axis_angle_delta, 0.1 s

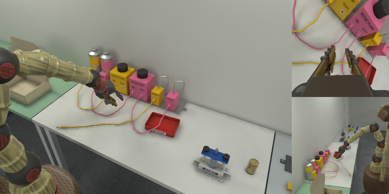R 593 -47 131, 55 -4 -83, 60 -67 43, 33. Base. Camera -202 -669 954, 68 38 -63, 48 -88 0

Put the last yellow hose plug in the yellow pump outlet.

position: -3.0 3.0 0.1; rotation: -0.38 -0.05 0.92 9.2
